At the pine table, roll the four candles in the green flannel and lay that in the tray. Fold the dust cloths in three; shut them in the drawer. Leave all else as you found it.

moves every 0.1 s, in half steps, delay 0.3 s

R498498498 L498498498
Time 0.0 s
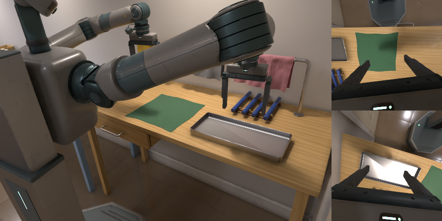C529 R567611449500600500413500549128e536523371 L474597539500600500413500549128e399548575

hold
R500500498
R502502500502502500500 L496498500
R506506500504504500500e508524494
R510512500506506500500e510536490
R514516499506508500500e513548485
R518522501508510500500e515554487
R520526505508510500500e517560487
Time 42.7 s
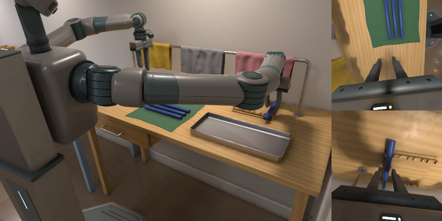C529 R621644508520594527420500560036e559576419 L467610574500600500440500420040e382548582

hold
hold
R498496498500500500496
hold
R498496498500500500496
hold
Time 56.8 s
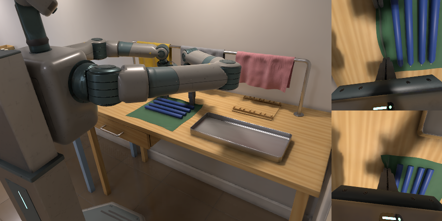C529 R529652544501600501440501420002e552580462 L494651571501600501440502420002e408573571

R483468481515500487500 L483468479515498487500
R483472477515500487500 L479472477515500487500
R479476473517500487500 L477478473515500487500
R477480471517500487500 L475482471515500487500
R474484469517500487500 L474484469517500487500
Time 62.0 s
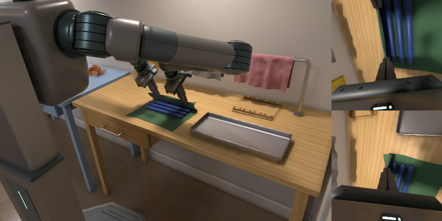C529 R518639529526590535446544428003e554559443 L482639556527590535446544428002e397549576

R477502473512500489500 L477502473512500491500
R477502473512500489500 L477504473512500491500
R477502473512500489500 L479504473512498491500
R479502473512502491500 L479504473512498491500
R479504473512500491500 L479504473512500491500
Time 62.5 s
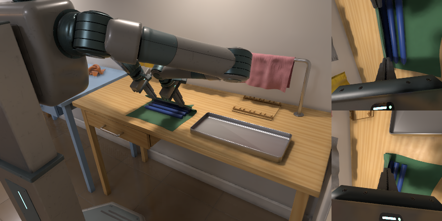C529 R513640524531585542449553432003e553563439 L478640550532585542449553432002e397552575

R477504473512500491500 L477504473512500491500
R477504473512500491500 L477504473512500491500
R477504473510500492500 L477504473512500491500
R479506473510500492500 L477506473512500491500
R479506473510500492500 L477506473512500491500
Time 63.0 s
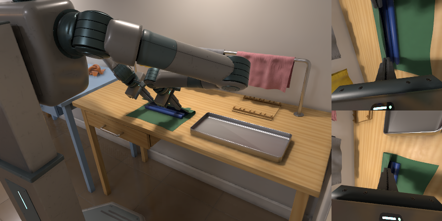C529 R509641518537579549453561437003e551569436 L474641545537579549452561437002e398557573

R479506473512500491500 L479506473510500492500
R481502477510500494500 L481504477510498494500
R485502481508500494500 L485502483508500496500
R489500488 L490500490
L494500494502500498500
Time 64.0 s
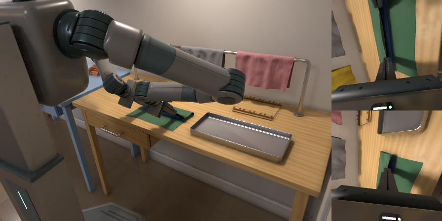C529 R504643511542571557458571443003e547578433 L468643537543571556458571443002e400566568

hold
hold
L498498502
hold
hold
hold
R498498500500500500528 L498498498500500500528
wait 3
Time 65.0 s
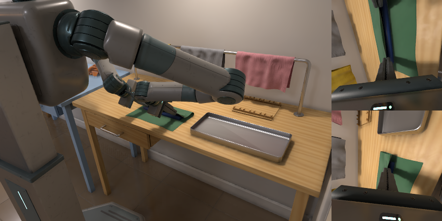C529 R504643511542571557458571443003e547578433 L468643538543571556458571443002e400566568

hold
hold
hold
hold
R496488496494500504500e506482510 L494490498494500504500
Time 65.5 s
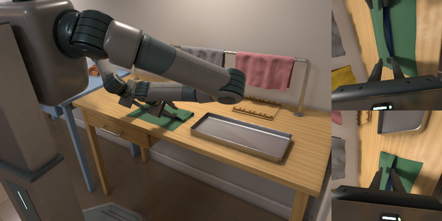C529 R504643511542571557458571443031e547578433 L468643538543571556458571443030e400566568

R494480494486500509500 L494480494488500511500
R496468494477500517500 L494468496477500517500e489450525
R498466498469500522500 L498464500469500524500
R506464508465500526500 L505464512465500526500
R509466518465500526500 L511468517465500526500
R513472519469502524500 L513474517469500522500
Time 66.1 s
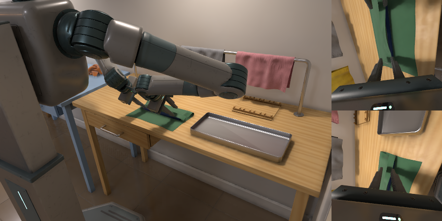C529 R504640510538578551454563438031e549574434 L468640537538577551453563438030e400562570

R509478518477502519500 L511478516475500517500
R504486510485500513500 L506484508484500511500
hold
hold
L498498500
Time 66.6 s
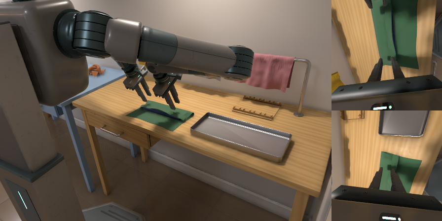C529 R506634514524592532445540427031e554561438 L470634540524592532445540427030e396551576

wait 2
R502502506496500502540 L502502508494500504540
R509506514488500509540 L509506514488500509540
R519510525481500515540 L517510527481500515540
R526514535475500519540 L526514535475500517540
R528514541471500521531 L530516541471500521531
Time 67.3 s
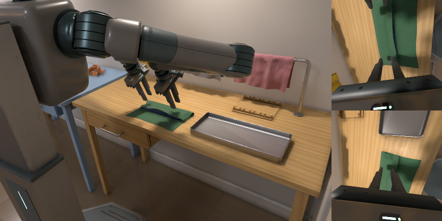C529 R506634514522593529444537425039e554560439 L470634541522593530444537426039e395549576

R528514543471500523500 L530516541469500522500
R526516539473500521500e492484550 L528516537471500519500
R524518533477500519500e490492547 L524518531475500517500
R515520523483500513500 L515520521483500511500
R509522514 L509524512490500506500
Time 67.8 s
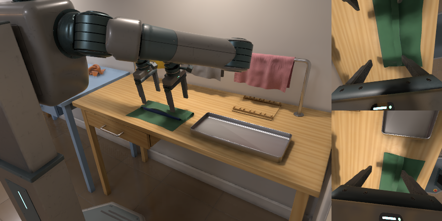C529 R512637521510599512441516421110e554556445 L476637548509599513441516421110e396549576

R500526506496500502500 L502526506496500502500
R498526500 L500526502
R498522500 L498522500
R498516500 L498518500
R498510500
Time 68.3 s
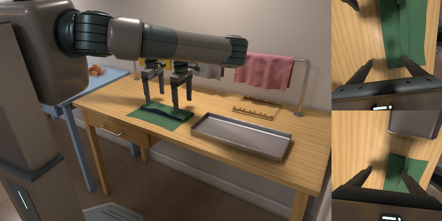C529 R515642526500600500440500420110e552556451 L480642553500600500440500420110e400552573

hold
hold
L496498498
hold
hold
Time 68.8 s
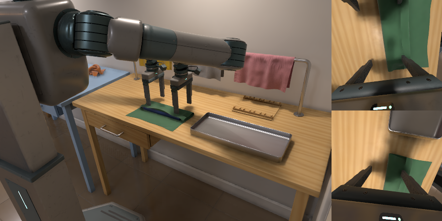C529 R515646526500600500440500420110e552558452 L480646553500600500440500420110e400554572

R496498496 L496498496
R494498492 L494498492
R489498486 L489498486
R485498483 L485498485
R483498481 L483498481
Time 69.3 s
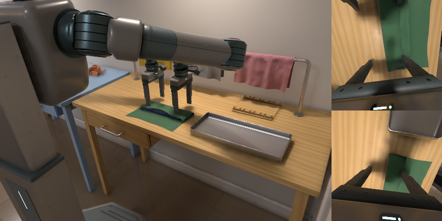C529 R515646526500600500440500420110e552558452 L479646553500600500440500420110e400554573

R483498481 L481498481
R483498481 L483498481
R485498481 L483498481
R485498483 L485498483
R489498486 L487498487
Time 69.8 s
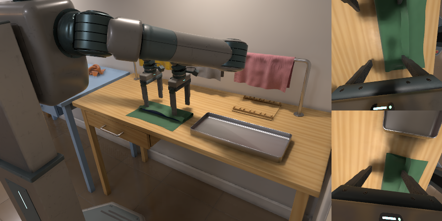C529 R512646522500600500440500420110e552558450 L477646549500600500440500420110e399555573

L492498492
hold
R496498498
L498498498
hold
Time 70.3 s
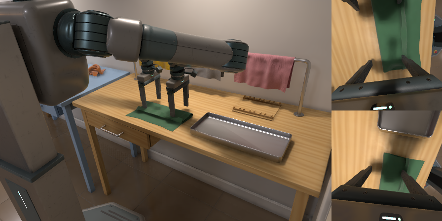C529 R511646520500600500440501420110e552559448 L475646547500600500440500420110e397555574

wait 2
R496498496500500500512 L496498496500500500512
R494498494 L494498494
R489498488 L489498488
R487498487 L487498487e498496502
R487498483 L485500485
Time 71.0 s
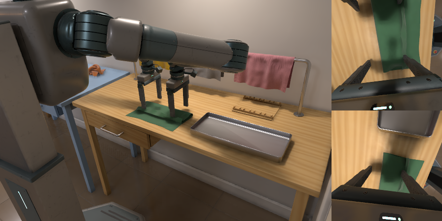C529 R510646519500600500440500420122e552559448 L475646546500600500440500420122e397555574

R485500483 L485500485
R487502483 L485502483
R487504485 L487504485
R489504486 L487504487
R490502490 L489504488
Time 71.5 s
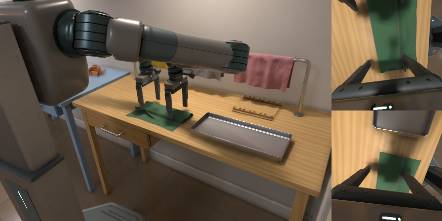C529 R508646517500600500440500420122e553559447 L472646544500600500440500420122e397554574

hold
hold
hold
R498498498
hold
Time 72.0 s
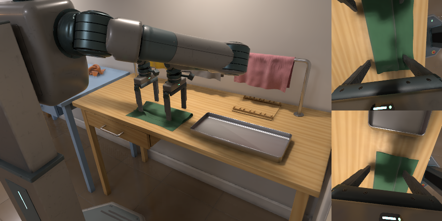C529 R507647514500600500440500420122e553560446 L471647541500600500440500420122e396555574

hold
R498504500 L498504500
R498512500 L498510500
R498518500 L498518500
R498518500 L500518500
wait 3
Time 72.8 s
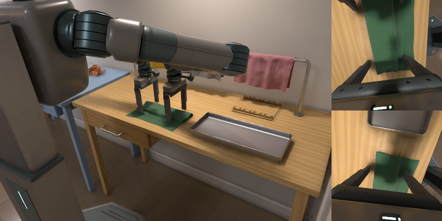C529 R507649515500600500440500420122e552561446 L471649541500600500440500420122e396556574

hold
hold
R498498500500500500497 L496500500500500500497
R498498500500500500496 L496500500500500500496
hold
R498498498500500500497 L498498498500500500497
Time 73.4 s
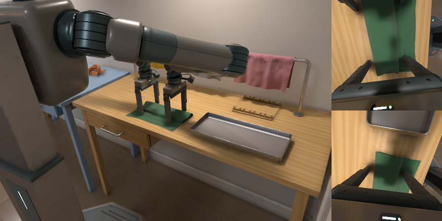C529 R507651515500600500440500420121e552562446 L471650541500600500440500420121e396557574

hold
R498498498500500500497 L498498498500500500497
hold
R498498500500500500497 L498498500500500498497
hold
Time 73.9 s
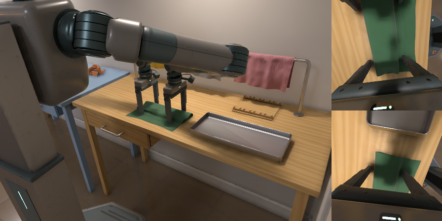C529 R507651515500600500440500420112e552562446 L471651541500600500440500420112e396557574

R498498500500500500497 L498498500500500500497
hold
R498498498500500500497 L498498500500500500497
hold
R496498498500500498497 L498498500500500498497
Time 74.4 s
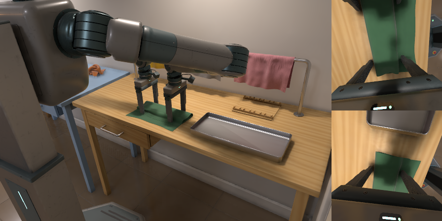C529 R507651515500600500440500420106e552562446 L471651541500600500440500420106e396557574

R496498500
R496498500500500500497 L496498498500500500497
hold
R498498498500500500497 L498498498502500500497
hold
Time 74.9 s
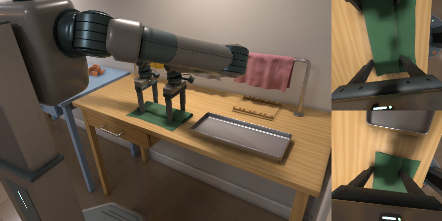C529 R507651515500600500440500420097e552562446 L471651542500600500440500420097e396557574

R498498500500500500497 L498498500500500500497
hold
R498498500500500500497 L498498500500500500497
hold
R498498498500500498497 L498498498500500500497
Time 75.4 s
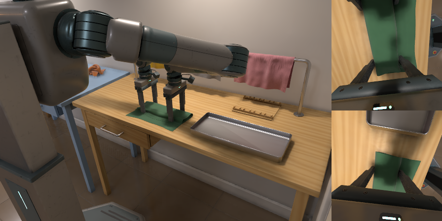C529 R507651515500600500440500420091e552562446 L471650541500600500440500420091e396557574

hold
R498498500500500500497 L498498498500500500497
hold
R498496500500500500497 L498498500500500500497
hold
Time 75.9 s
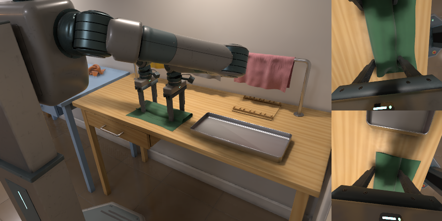C529 R507651515500600500440500420082e552562446 L471650541500600500440500420083e396557574

R498498498500500500497 L498498500500500498497
hold
R498498498500500500497 L496498498500500500497
L496498498500500500500
R498498500500500500497 L496498498500500500497
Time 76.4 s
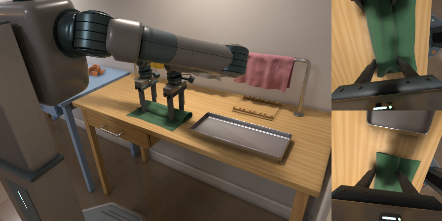C529 R507651515500600500440500420076e552562446 L471650542500600500440500420077e396557574

R498498500
R496498500500500500497 L498498500500500500497
hold
R498498498500500500497 L498498500500500500497
R498498498
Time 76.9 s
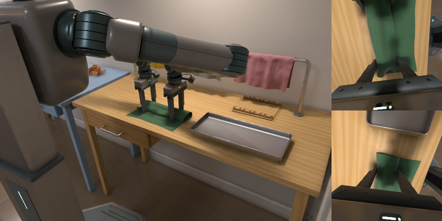C529 R507651515500600500440500420067e552562446 L471650541500600500440500420068e396557574

R498498498500500500497 L498498498500500500497
hold
hold
R498498498500500498496
R498498500500500498508
hold
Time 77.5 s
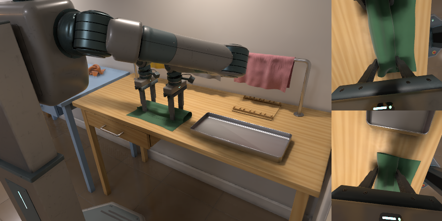C529 R507651515499600500440500420065e552562446 L471650541500600500440500420065e396557574

hold
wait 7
L498498498
hold
hold
R500496502504500498500 L500496500506500496500
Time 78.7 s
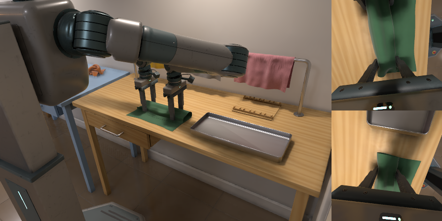C529 R507651515500600500440500420065e552562446 L471650541500600500440500420065e396557574

R502494504510500494500 L502494504512500491500
R504490508517500487500e504496490 L504492508517500485500
R506490510525500481500 L507490512523500483497
R509486514527500479508 L507488514527500479500
R509486516529500479500 L509486516529500479497
R509484516529500479497 L509484516529500479500
R509486516529500479500 L509484516529500479497
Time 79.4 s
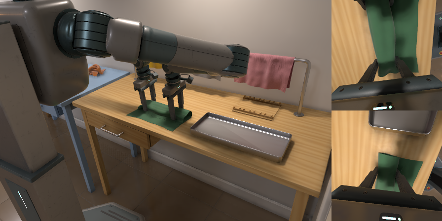C529 R508650516506599508441510420063e552562444 L472650542506599508440510420061e396556574

R509486514529500479497 L509484514529500479500
R509486514529500477500 L509486514529500477497
R509486514529500477497 L509488514529500477500
R507486512527500479500 L509488512525500479497
R504490508519500487497 L504492506517500487500
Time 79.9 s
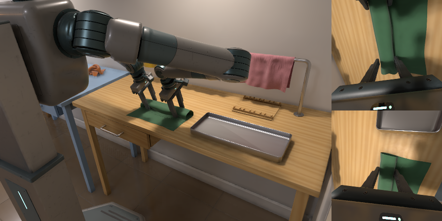C529 R510647519521594528444535425055e552564440 L474647546521593529444536425056e396556574

R502494504510500494500 L502494502510500494497
R500498500502500498497 L498498500
R498498500500500500500 L498498500500500500497
R496498500500500500497
L498498500500500500497
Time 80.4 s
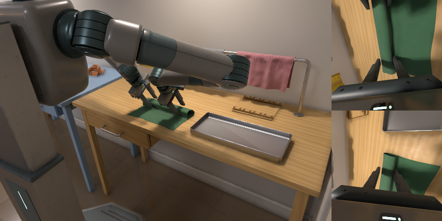C529 R512645521532585543449553432049e551568437 L476645548532585543449553432047e396558573

R498498498500500500497
R498498498 L498498498500500500497
R498498498500500500497
L498498498500500500497
R498498500500500500497
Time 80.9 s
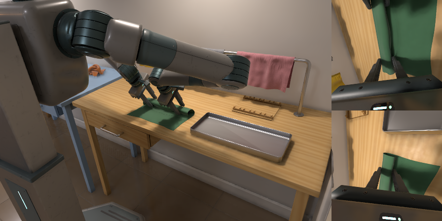C529 R512645521532585543449553432041e551568437 L476645548532584543449554432041e396558573

L498498500500500500497
hold
R498500500500500500497 L498500500500500500497
hold
R498500498500500500497 L498500500500500500497
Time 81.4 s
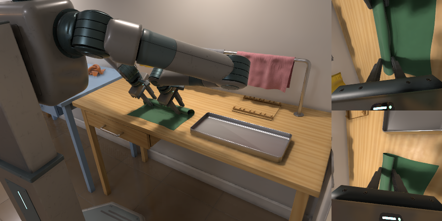C529 R512645521532585543449553432036e551568437 L476645548532584543450554432034e397558573

hold
R498502500498500500497 L498502500498500500497
R498502500
hold
L498504500500500500500
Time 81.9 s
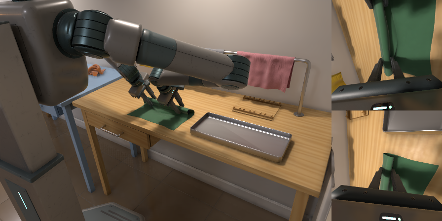C529 R512645521532584543449554433032e551568437 L476644548532584543450554432030e397558573

R498504498500500500540
hold
hold
R498498500
hold
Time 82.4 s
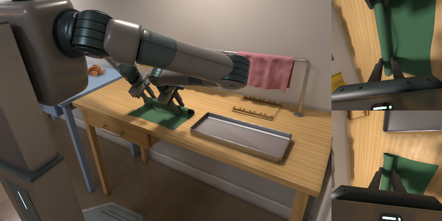C529 R512645521532584543449554433048e551568437 L476644548532584543450554432028e396558573

hold
R498500500494500504500
R500502502488500509500
R500504502481500515500
R500506504475500519500
R500508504471500521500
R500510504469500522500
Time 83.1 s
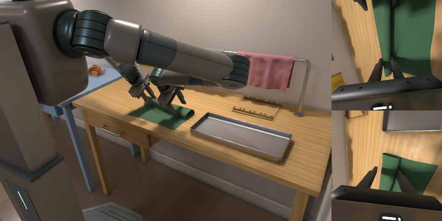C529 R512645521530586541448551431070e551568438 L476644548532584543450554432028e396558573

R500512502469500524500
R500512502469500524500
R500512504469500524500
R500514504469500524500
R500512504475500519500
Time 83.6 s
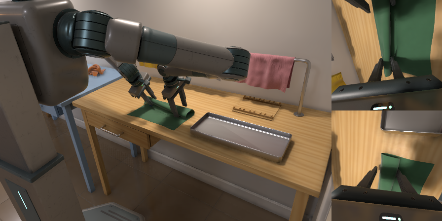C529 R512648522517596522442528423070e552563443 L476644548532584543450554432028e396558573

R500510502481500515500
R498504500488500509500
hold
R498498500
hold
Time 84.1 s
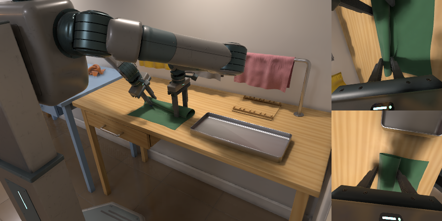C529 R513651522502600502440503420071e551561449 L476644548532584543450554432028e396558573

hold
hold
R498498500500500500497
hold
R498498500500500500497
hold
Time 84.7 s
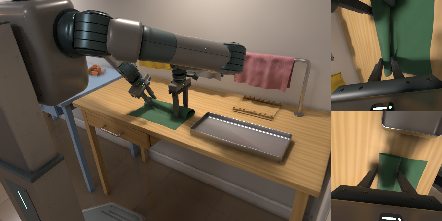C529 R513651522500600500440500420071e551561450 L476644548532584543450554432028e396558573

R498498500500500500497
hold
R498498500500500500497
hold
L496504500500500500497
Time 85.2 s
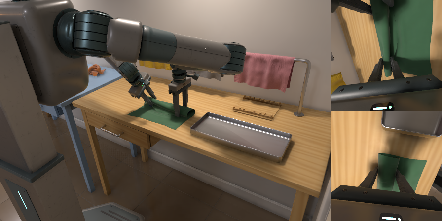C529 R513651522500600500440499420063e551561450 L476644548532584543450554432028e396558573

L496504500500500500508
R498500500 L496504500500500502508
hold
hold
hold
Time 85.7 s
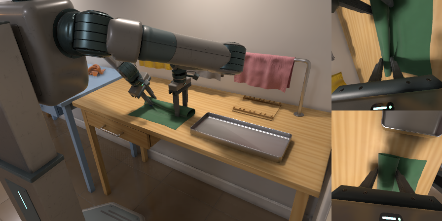C529 R513651523500600500440499420062e551561450 L476644548533584543450554432027e396558573

L498506500498500500500
hold
hold
hold
L496504498500500502540
L496504498500500502540
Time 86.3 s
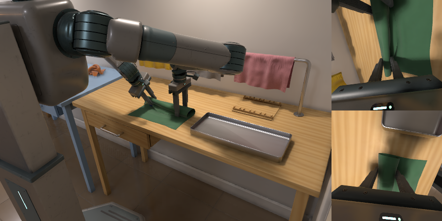C529 R513651523500600500440499420062e551561450 L476644548533584543450554432027e396558573

L498502500500500500528
hold
hold
R498500498500500500497
hold
